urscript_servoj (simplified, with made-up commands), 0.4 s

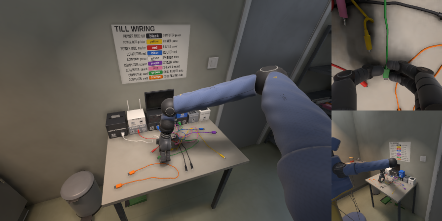R joints 98 41 -114 115 -64 -1 -15, 669 -169 806, 0 12 -99, -100 6 1, 7, tips 0 -18 159, 15 8 161, -15 15 160. Torso joints 661. Base. Head -17 32. Camera 142 -32 1498, 81 -24 -54, -29 -96 0
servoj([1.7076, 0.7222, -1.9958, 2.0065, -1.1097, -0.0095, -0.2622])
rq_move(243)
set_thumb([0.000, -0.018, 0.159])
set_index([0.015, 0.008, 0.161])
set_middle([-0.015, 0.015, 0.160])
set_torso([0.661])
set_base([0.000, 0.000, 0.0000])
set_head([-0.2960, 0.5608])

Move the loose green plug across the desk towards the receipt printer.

servoj([1.7146, 0.7250, -1.9915, 2.0110, -1.1164, -0.0033, -0.2590])
rq_move(255)
set_thumb([0.000, -0.013, 0.156])
set_index([0.015, 0.005, 0.158])
set_middle([-0.015, 0.012, 0.159])
set_base([0.000, 0.000, -0.0003])
